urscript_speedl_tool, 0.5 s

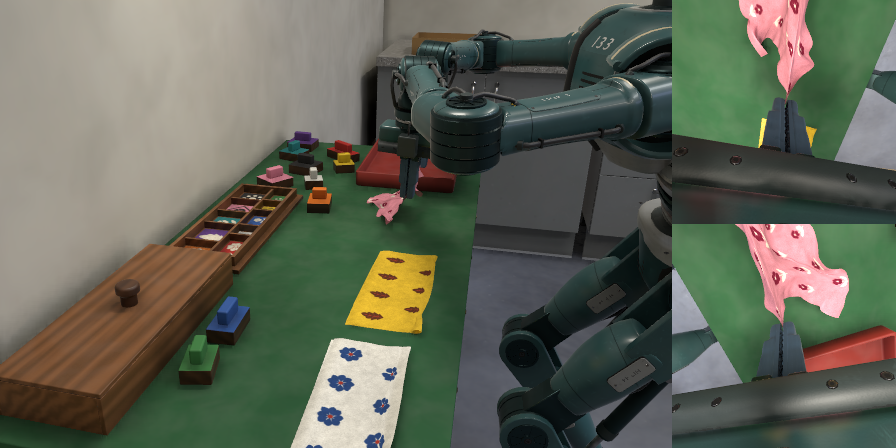R 176 397 1246, -9 99 -10, -94 -6 34, 2. L 130 397 1073, -4 100 4, 94 5 -33, 2. Base. Camera 490, 0 40 92, 100 0 0

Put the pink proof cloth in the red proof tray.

speedl(in_tool([0.005, 0.039, -0.066, -0.11, -0.06, -0.07]), a=5) # right
rq_move(255) # right
speedl(in_tool([-0.009, -0.041, -0.067, 0.12, -0.02, -0.07]), a=5) # left
rq_move(252) # left
set_base([0.000, 0.000, 0.000])
